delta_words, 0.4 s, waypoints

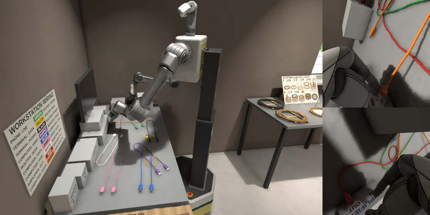R -305 660 1655, -62 68 39, 15 59 -79, 14, tips 15 29 134, 16 73 136, 7 47 80, -11 43 71. L -406 736 1306, -56 83 -6, 10 0 -100, 0, tips 17 -40 133, 18 -62 136, 7 -49 67, -11 -47 60. Base. Camera 776, 1 42 91, 100 -1 0

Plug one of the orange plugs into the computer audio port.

R left 1 tipaway 0 open 1t500500500i500499500m500500500r500500500 L left 12 down 1 near 2 tipaway 0t503470487i505531484m500500500r500500500 B500500500
